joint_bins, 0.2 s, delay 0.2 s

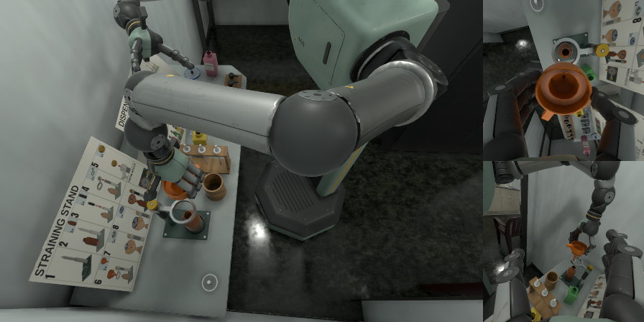R joints 54 52 -35 96 -67 53 118, 510 -121 1296, -18 98 -11, 92 21 33, 126, tips 0 -75 145, 23 74 147, 0 74 147, -23 74 147. L joints 120 21 -121 90 -71 27 -66, 580 139 1160, 1 1 -100, 74 -67 0, 79, tips 0 49 145, 23 -42 147, 0 -48 147, -23 -44 147. Torso joints 859. Base. Camera 500 471 1794, -13 -45 -88, -92 38 -6

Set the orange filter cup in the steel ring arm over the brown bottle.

128 128 128 128 128 128 128 255 128 128 128 128 128 128 128 128 128 128 128 128 119 129 131 119 124 123 163 128 128 128 128 128 128 128 128 128 128 128 128 128 128 128 128 128
